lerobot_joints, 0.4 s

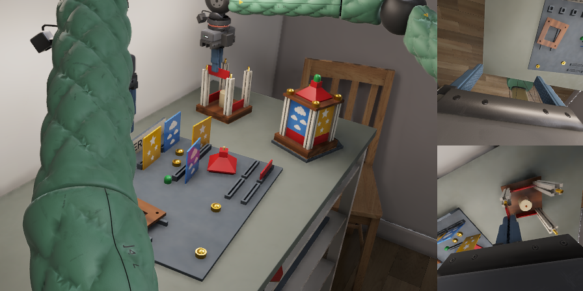R joints 117 39 -124 65 -63 86 26, 959 -430 161, -4 0 -100, -12 -99 0, 2. L joints 118 59 -90 105 111 -109 49, 687 362 340, 0 0 -100, 0 -100 0, 110. Torso joints 530. Base. Camera 216 852 709, 42 -77 -48, -85 -52 8
{"right_j1.pos": 117.0, "right_j2.pos": 39.0, "right_j3.pos": -124.4, "right_j4.pos": 65.3, "right_j5.pos": -63.5, "right_j6.pos": 85.8, "right_j7.pos": 25.5, "right_grip.pos": 2, "left_j1.pos": 118.4, "left_j2.pos": 59.4, "left_j3.pos": -90.1, "left_j4.pos": 104.6, "left_j5.pos": 110.6, "left_j6.pos": -109.3, "left_j7.pos": 48.7, "left_grip.pos": 100, "t1.pos": 530.1, "forward.pos": 0.0, "left.pos": 0.0, "turn_left.pos": 0.0}

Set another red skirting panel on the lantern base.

{"right_j1.pos": 116.0, "right_j2.pos": 40.6, "right_j3.pos": -122.1, "right_j4.pos": 67.2, "right_j5.pos": -66.4, "right_j6.pos": 84.5, "right_j7.pos": 26.9, "right_grip.pos": 0, "left_j1.pos": 118.4, "left_j2.pos": 59.4, "left_j3.pos": -90.1, "left_j4.pos": 104.6, "left_j5.pos": 110.5, "left_j6.pos": -109.3, "left_j7.pos": 48.7, "left_grip.pos": 100, "t1.pos": 530.2, "forward.pos": 0.0, "left.pos": 0.0, "turn_left.pos": 0.0}
